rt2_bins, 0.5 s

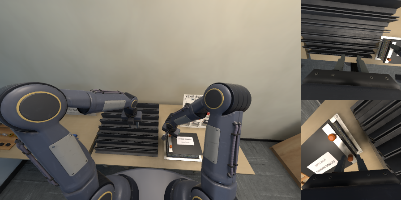R 408 -120 887, 10 -6 -99, 50 87 0, 34. L 393 129 1026, 0 0 -100, 0 -100 0, 36. Base. Camera 55 5 1595, 71 4 -70, 5 -100 0

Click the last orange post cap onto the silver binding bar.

0 128 113 191 128 128 128 176 128 128 128 128 128 128 171 128 128 128
